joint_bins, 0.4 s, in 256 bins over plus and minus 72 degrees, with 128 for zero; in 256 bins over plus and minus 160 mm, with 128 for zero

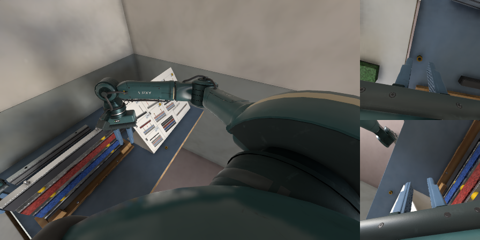R joints 70 28 -73 88 -95 97 -92, 459 -96 182, -19 12 -97, 51 86 0, 30. L joints 68 35 -83 50 -100 74 35, 583 335 63, 1 -1 -100, 35 -94 2, 30. Torso joints 436. Base. Camera 90 -53 606, 53 -46 -71, -66 -75 0

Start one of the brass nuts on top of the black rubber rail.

122 149 122 143 116 119 96 69 128 128 128 128 128 128 128 69 128 128 128 128
